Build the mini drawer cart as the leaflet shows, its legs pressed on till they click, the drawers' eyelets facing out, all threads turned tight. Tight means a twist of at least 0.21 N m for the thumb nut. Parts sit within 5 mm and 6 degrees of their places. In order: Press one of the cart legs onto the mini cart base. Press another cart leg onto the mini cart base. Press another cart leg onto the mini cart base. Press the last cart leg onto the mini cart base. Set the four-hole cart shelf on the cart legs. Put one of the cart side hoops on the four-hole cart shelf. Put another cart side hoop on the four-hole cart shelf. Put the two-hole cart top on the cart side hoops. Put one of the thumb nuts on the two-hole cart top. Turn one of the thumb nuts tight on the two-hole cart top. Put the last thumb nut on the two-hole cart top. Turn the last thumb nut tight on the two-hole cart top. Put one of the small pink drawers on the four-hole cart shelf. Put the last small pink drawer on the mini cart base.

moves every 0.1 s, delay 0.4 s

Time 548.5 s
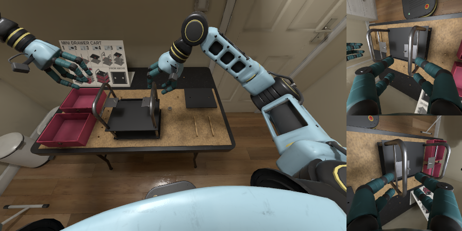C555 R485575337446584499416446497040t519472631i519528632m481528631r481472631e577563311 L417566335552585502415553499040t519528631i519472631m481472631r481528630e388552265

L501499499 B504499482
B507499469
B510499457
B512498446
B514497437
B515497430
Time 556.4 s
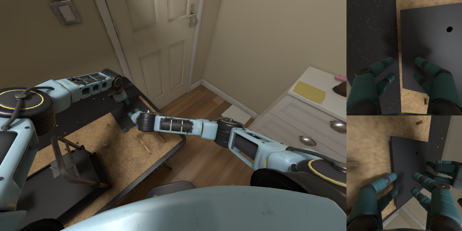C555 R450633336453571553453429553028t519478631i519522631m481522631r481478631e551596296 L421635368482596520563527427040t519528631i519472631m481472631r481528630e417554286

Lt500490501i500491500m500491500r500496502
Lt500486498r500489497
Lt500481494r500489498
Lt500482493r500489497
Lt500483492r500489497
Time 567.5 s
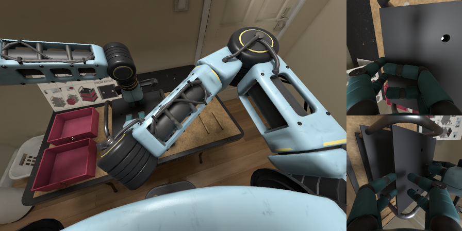C555 R472587298479571567479429568020t519477630i519514629m481514629r481477630e539533310 L462593331491596527528528408001t519475604i519459632m481458632r481479591e406522274

R500500503t500504499i500502500r500506499 L502500496
R500502502m500502501 L501502496500500500500
R499505502500500501500 L501505495500499500500
R499507502t500505500i500499500m500499500r500509499 L500508495
R499508503t500505499 L501508495
R500506503i500498500 L501506496
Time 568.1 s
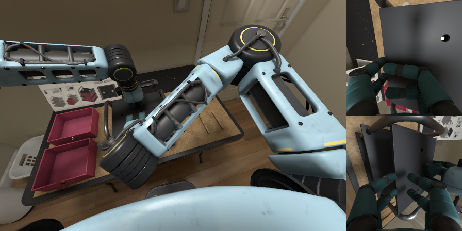C555 R472587298479571567479430568021t519477630i519515629m481514629r481477630e539533310 L462593331492596527529528408001t519475604i519458632m481458632r481479591e406522274

Rr500508498 L502503496
hold
Rt500503500i500502501m500502501r500506499
Rt500502500i500504501m500503501r500504499
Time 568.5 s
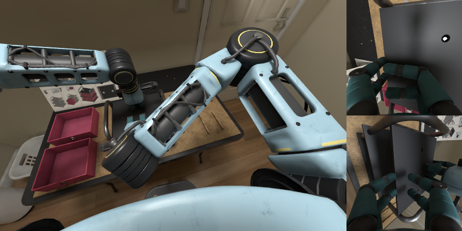C555 R472590298479572566479430569021t519477631i519514629m481514629r481477631e539534310 L462596331491596527530528409001t519475604i519458632m481458632r481479591e405523274

Rt500501500m500504501r500503500
R500499503i500504501m500504501r500502500
R500497502t500503499i500502500m500502500r500505499 L502496496
R500495502t500507499i500496499m500496499r500511498 L502494496
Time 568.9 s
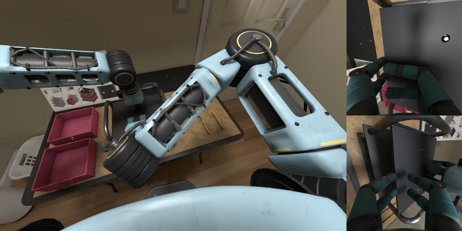C555 R472590298479572566479430569022t519477631i519515629m481515630r481477631e539534310 L462596331491596527530528409001t519475604i519458632m481458632r481479591e405523274

R500494502
hold
hold
Rr500509498
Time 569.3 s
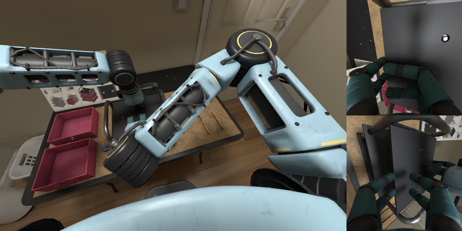C555 R472590298479572566479430569026t519475631i519517630m481517630r481475631e539534310 L462596330491596527529528409001t519475604i519459632m481458632r481479591e405523274

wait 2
R500500503502500499500t500503500i500503501m500503501r500505499 L502499496500500499500
R499501503503500497500t500502500i500504501m500504501r500504499 L502500496501500497500
R499503503503500497500i500505501m500505501r500503499 L502503496
R499505502503500497500i500504501m500504501 L502505496501500497500
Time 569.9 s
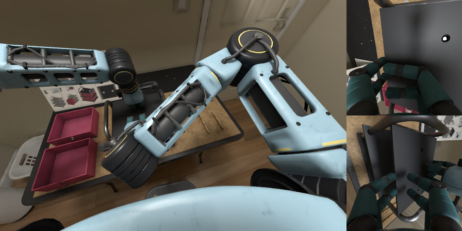C555 R472589298479572566479430569020t519477631i519513629m481513629r481477631e539534310 L462595331491596527529528409001t519475604i519459632m481458632r481479591e405523274

Rt500503500i500503501r500504500
Rt500506498i500498499m500497499r500509498
Rt500508498i500495498m500495498r500511498
hold
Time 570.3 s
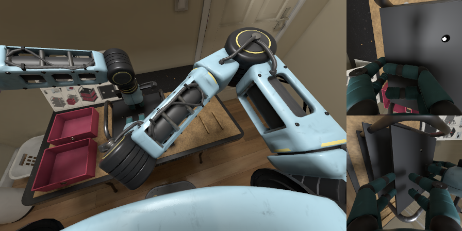C555 R471590298481571567476430568026t519475631i519517630m481517630r481475631e538534310 L462596331494596528530528409001t519475604i519459632m481458632r481479591e404524274

Rt500506499
hold
hold
R500497503e502494499 L502497496
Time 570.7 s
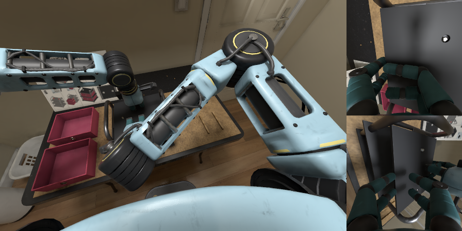C555 R471590298482571568475430567021t519477631i519515629m481514629r481476631e537534310 L462597331495596528531528409001t519475604i519459632m481458632r481479591e404524274

R500495503t500504499i500502501m500502501r500507499e502490498 L502495496
R500495503t500503499i500503501m500503501r500505499e502490498 L502494496
Ri500504501m500504501
Rt500502500i500503501r500505499
Rt500505499i500499500m500499500r500509498
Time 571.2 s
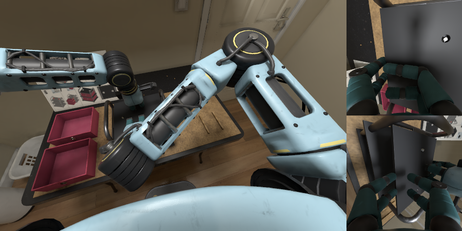C555 R472590298482571568475430567020t519477631i519514628m481513629r481477631e537533309 L462596331495596528531528409001t519475604i519459632m481458632r481479591e404524273

Rt500506499i500497499m500497499r500510498
hold
hold
R500499503501500499500i500499500 L501500496501500499500
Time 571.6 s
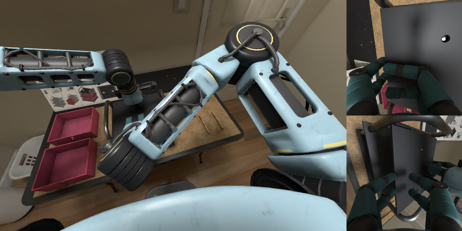C555 R471589298482571568475430567025t519476631i519517630m481517629r481475631e537532309 L462595330495596528531528409001t519475604i519459632m481458632r481479591e404524273

R499499504502500498500 L501500497501500498500
R499500505502500497500 L501501498501500497500
R499501505 L501501498501500496500
R499503504502500498500 L501503497
R499505504 L502504497
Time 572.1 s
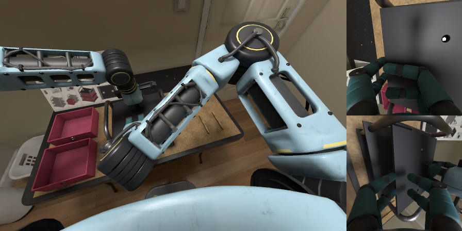C555 R471589298482572568475430567020t519477631i519514629m481514629r481477631e537531309 L462596331496596528531528409001t519475604i519459632m481458632r481479591e403524273

Ri500501500r500508498 L502504497
R500503504t500504500m500501501r500507499
hold
hold
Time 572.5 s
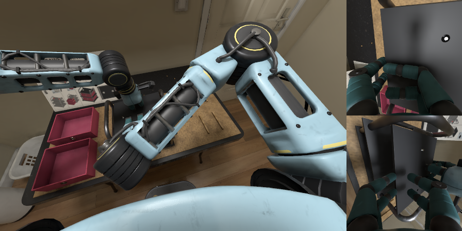C555 R471590298484571568472431566020t519477631i519514629m481514629r481477631e536532309 L461596331499596529532528410001t519475604i519459632m481458632r481479591e402525273

Rt500504499i500501500m500501500r500507498
Rt500503499i500503501m500502500r500506498
Rt500502500i500504502m500504501r500504499
R500496503t500503500i500502501m500501501r500506499 L502496496
